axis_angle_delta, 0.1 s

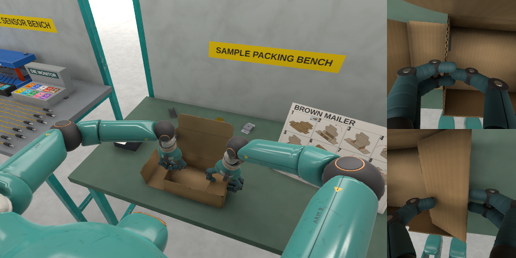R 497 -104 57, 6 17 -98, 1 -98 -17, 48, tips 0 -33 129, 12 33 131, -12 32 130. L 510 101 57, 14 0 -99, 3 -100 1, 0, tips 0 7 128, 12 -1 127, -12 -1 126. Base. Camera 14 -173 752, 71 26 -65, 34 -94 -1

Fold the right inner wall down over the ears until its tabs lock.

right position: 0.2 -0.1 -1.4; rotation: -0.99 0.00 -0.11 10.2; gripper: 4.8; thumb: 0.0 0.0 0.1; index: 0.0 0.0 0.0; middle: 0.0 -0.1 0.0
left position: -0.2 0.3 -1.9; rotation: -0.27 0.96 0.10 0.6; thumb: 0.0 -0.1 0.0; index: 0.0 -0.1 0.3; middle: 0.0 -0.1 0.4
base: 0.0 0.0 0.0
